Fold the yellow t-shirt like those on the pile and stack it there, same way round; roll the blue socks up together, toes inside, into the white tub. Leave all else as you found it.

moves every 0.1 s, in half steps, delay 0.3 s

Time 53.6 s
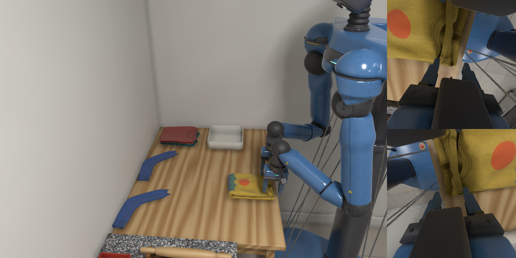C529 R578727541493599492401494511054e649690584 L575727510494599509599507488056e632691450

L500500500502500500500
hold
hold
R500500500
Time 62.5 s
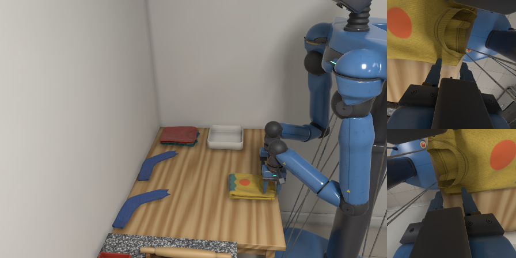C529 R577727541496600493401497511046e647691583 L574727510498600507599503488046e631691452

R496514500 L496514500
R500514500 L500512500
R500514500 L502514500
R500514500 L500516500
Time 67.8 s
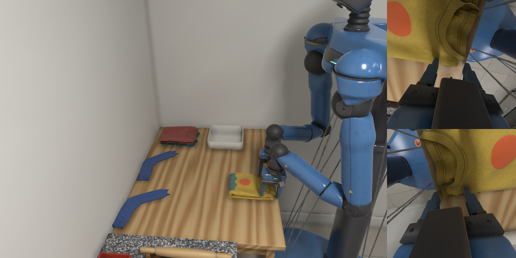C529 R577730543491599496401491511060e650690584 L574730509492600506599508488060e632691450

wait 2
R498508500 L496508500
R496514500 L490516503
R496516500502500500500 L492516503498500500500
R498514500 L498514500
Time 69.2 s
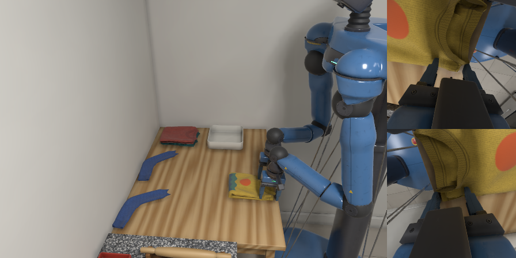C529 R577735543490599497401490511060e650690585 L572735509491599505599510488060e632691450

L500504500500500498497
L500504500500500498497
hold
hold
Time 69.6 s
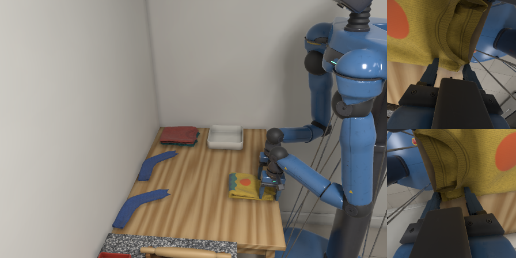C529 R577735543490599497401490511060e650690585 L572735509491599505599510488057e632691450

hold
hold
hold
R502504500500500498493 L502504498500500498495
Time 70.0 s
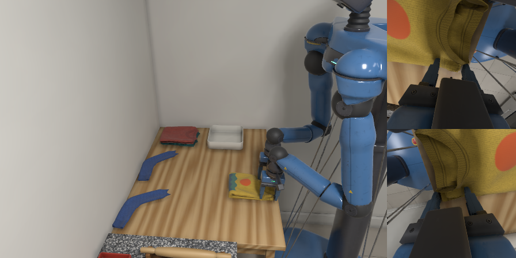C529 R577735543490599497401490511060e650690585 L572735509491599505599510488054e632691450

R498504500500500500500 L500504498500500500500
R496504500500500500492 L496504500500500500490
R494504501500500500500 L494504501498500502490
R494504503500500502493 L492506499498500502490
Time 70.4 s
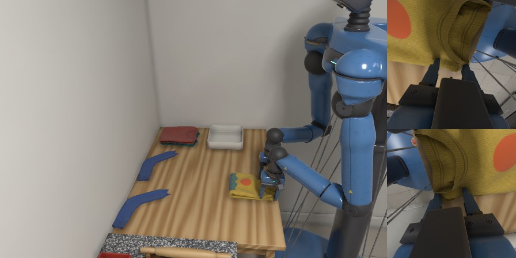C529 R576735543490599497401490511050e650690585 L572735509491599506599510489054e632691450

R492504503500500504500 L492504499500500502500
R492504501500500502492 L494504499500500502492
R492504501502500504500 L492506501500500504500
R492504503502500504492 L492506501498500504492
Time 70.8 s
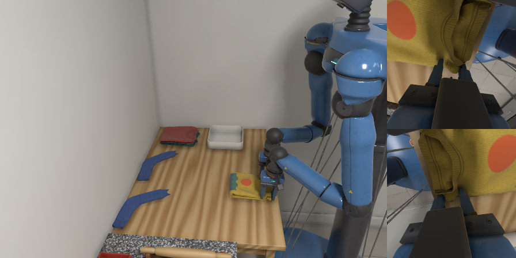C529 R575735543487599497401488512036e650690585 L571735509488599506599512489036e632691450

R492504503500500504500 L492506499498500504500
R492506501500500504492 L492506499500500504492
R492504501501500506500 L492506499501500506500
R492504503503500506492 L492506499499500506492
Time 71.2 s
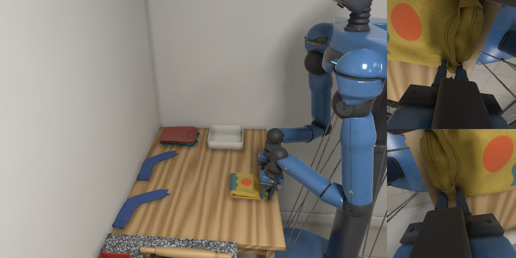C529 R573735543484599498402484511022e650690585 L569735510485599506598516489022e632691450

R492504503503500506492 L492506499499500506492
R494506501500500504494 L492506499500500504494
R494504501500500502494 L496506498500500502494
R496504502500500500495 L498506498498500500495
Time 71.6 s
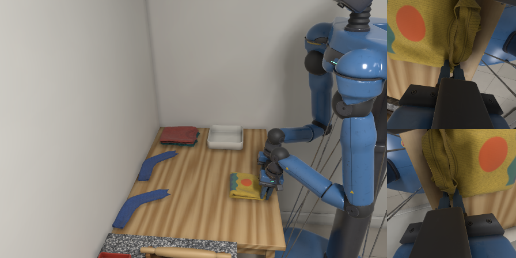C529 R572735543479598498403480511012e651690586 L568735510480598507597520489012e633690449

L498506498498500500495
L498506498498500498495
L498506498
hold
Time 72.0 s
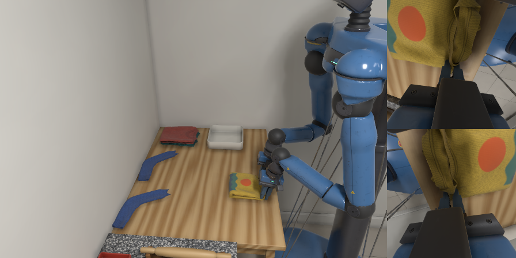C529 R571735543477597498403477511011e652689586 L567735510478597507597523488010e633690448

L498506498500500500500
hold
hold
R492494501502500500500 L492494499498500500500
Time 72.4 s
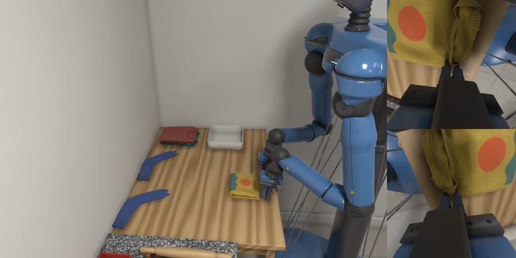C529 R571735543477597498403477511011e652689586 L567735510478597507597522488010e633690448

R484480502502500502500 L486482501498500502500
R480472504500500504500 L482474502500500504500
R480470504500500504500 L482470502500500504500
R478466502501500506500 L480466502501500506500
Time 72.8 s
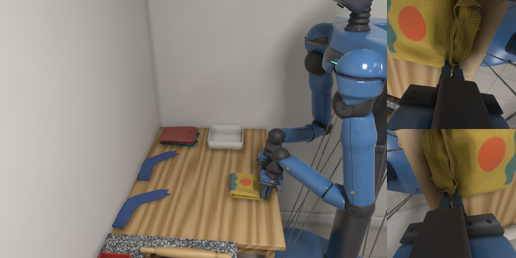C529 R571734543477597498403477511011e651690586 L566734510478597507597523488010e633690448

R474464503499500506500 L478464502503500506500
R472464503499500508500 L474464503503500506500
R468462503501500508500 L470462503501500508500
R464458504501498508500 L464458504501502510500
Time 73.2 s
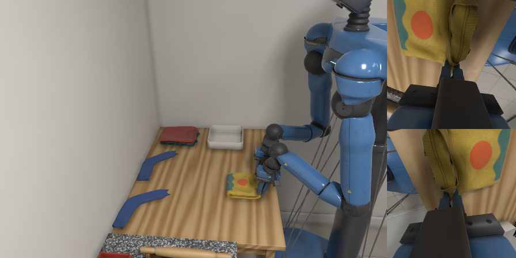C529 R566727544474597498404474511011e649690584 L562727510475596507596526489010e631691451

R460454504501498510500 L460456504501500510500
R458454504501500512500 L456454505501500510500
R456454505499500512500 L456452505501500512500
R456454505499500512500 L454454505503500512500
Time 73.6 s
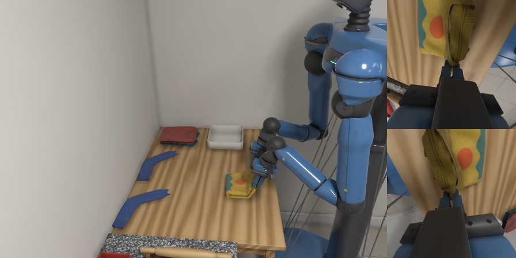C529 R559718545468595498406469511011e644692580 L556719511469595509594532489010e628692455

R454454505501500512500 L454454505503502512500
R454454505501500514500 L456454505501500514500
R456456505501500514500 L456456505501500514500
R456456505501500514500 L456456507501500514500
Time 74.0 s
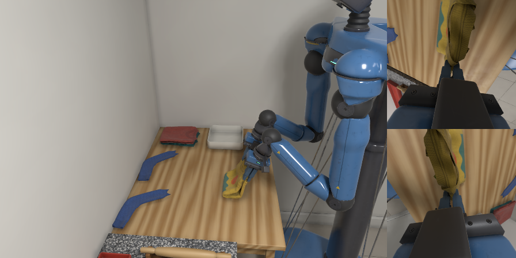C529 R550708546460592498409461510011e637693576 L546708512462592511591539489010e622693461

R456454505501500514500 L454454507502500516500
R454454505502500516500 L454454505502500516500
R452456505502500516500 L454456505502500516500
R452456505502500516500 L452456505502500516500
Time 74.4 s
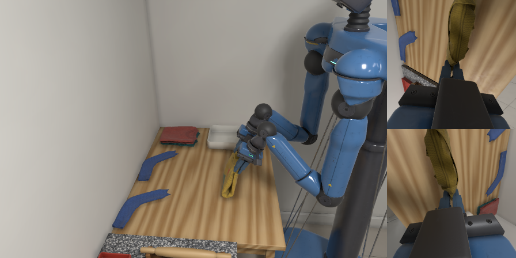C529 R540698547451587499413452510011e628693572 L536698513453588512587548490010e615693467

R454456505502500518500 L452456505502500518500
R452454505502500518500 L452454505502500518500
R454456505502500518500 L456458505502500518500
R472474503 L472474503
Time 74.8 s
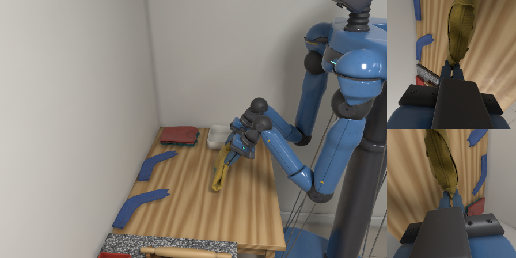C529 R529688548442581500419442509011e620693569 L525688515443581513581558490009e608693472

R492492501500500504500 L492490501500500504500
hold
hold
hold
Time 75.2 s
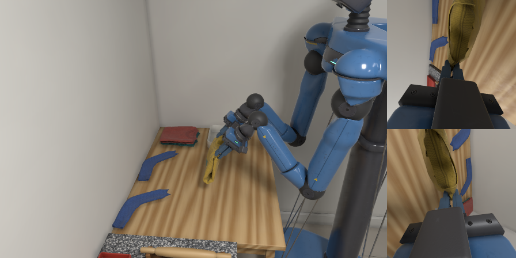C529 R520680550433575501426434509010e614692567 L516680516435574514574567491009e603692475

hold
hold
hold
L500500500
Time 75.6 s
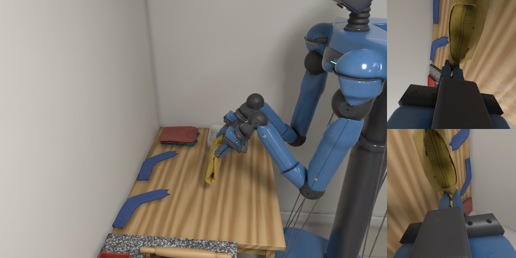C529 R520680550433574501426433509010e614692567 L517680516434574514574567491009e603692475

hold
hold
B500495498
B501485493
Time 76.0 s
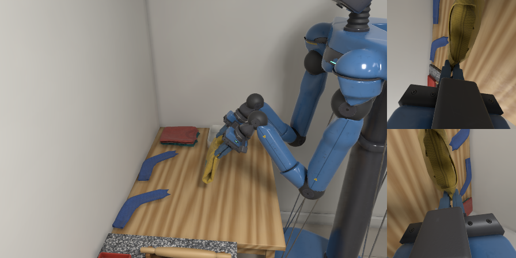C529 R520680550433574501426433509010e614692567 L516680516435574514574567491009e603692475

B502473488
B503462483
B503453479
B503447476
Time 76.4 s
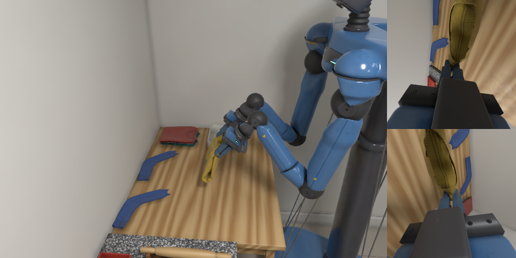C529 R520680552433574502426433509010e614692570 L516680518435574516574567491009e603692478

B503445474
B503445474
B503447475
B502452478
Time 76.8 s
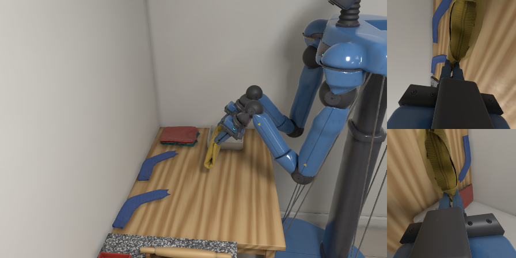C529 R524680581433574506427433514010e619692592 L518680547436574519573567486009e601692500

B502460481
B502469485
B502480490
B501492496
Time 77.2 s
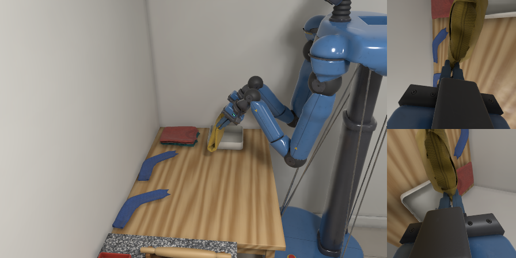C529 R531680614434574510428433519010e627692617 L523680581437574524572567480009e602692528

hold
hold
hold
hold
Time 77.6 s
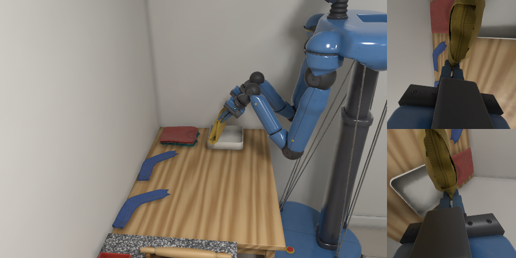C529 R535680628434574512429433522010e630692628 L525680595438574525571567478009e603692539

hold
hold
hold
hold
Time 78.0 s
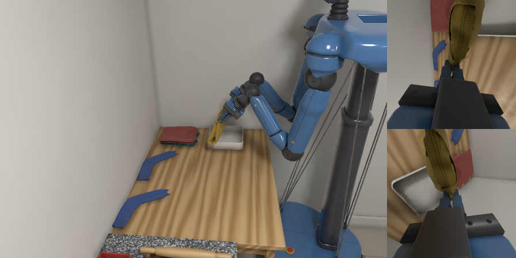C529 R535680626434574513429433521010e630692627 L525680593438574526571567478009e603692538

hold
hold
hold
hold
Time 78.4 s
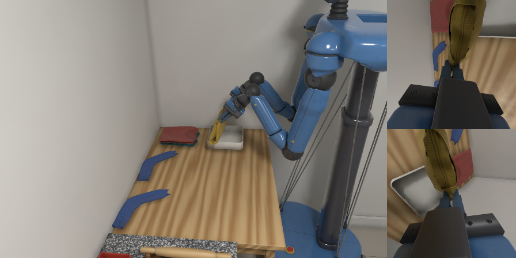C529 R535680627434574513429433522010e630692627 L525680594438574526571567478009e603692538

hold
R469500515502498501500 L473500514502498501500
R439500533506496500500 L445500531504496501500
R428500540506498500500 L434500538506496500500
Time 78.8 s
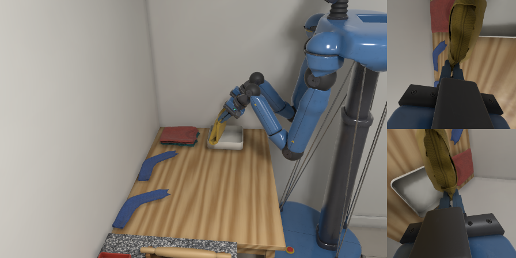C529 R535680627434574513429433522010e630692627 L525680594438574526571567478009e603692538

R428500540507498502500 L436500538506496500500
R434498536507498502500 L439498535507496502500
R437498533507498502500 L443496532507496502500
R439498533507498502500 L443498532507496502500
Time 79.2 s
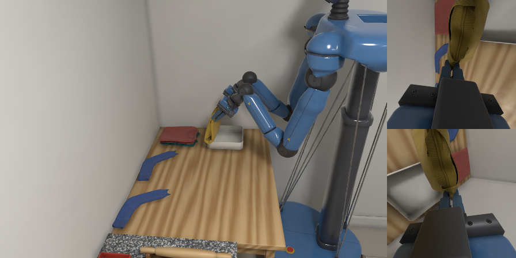C529 R524680632434574514428433518010e622690628 L516680599438573527572567482009e596690543

R439498533507498502500 L443500532505498503500
R436500531507500502500 L442500530505498503500
R438500531505500503500 L443500527505498503500
R441500528506500505500 L445498527505500503500
